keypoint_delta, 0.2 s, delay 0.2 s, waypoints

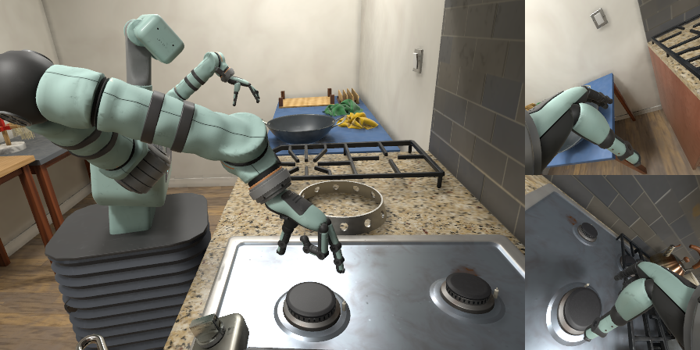R 48 327 448, 0 100 0, 84 0 -54, 61, tips 13 -11 103, 13 89 103, 6 36 63. L -87 267 1442, 10 96 -27, -96 3 -27, 81, tips 13 10 103, 18 -89 104, 3 -90 105. Base. Camera 547, -3 38 92, 100 7 0

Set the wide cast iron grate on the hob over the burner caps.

R500499500496501502504501497t500500500i500501500m500500499 L590570494499476455501484449 B500500501
